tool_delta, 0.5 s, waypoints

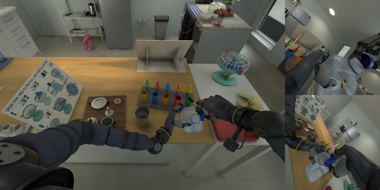R 242 469 320, 0 93 37, -62 -29 73, 9, tips 14 35 122, 22 58 123, 6 60 122, -10 43 56, -22 42 51. L 223 550 374, 98 0 20, 18 34 -92, 60, tips 1 -7 123, 21 -80 125, 3 -83 127, -12 -86 122, -28 -87 109. Base. Head 22 48. Camera 1621, 0 74 67, 100 0 0

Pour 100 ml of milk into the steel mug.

R503501501499500618505t507498501i501505502m500504501r500499499l501499501 L505498502502501499486t515446486i500528494m501519495r500507500l501504501 B500500500
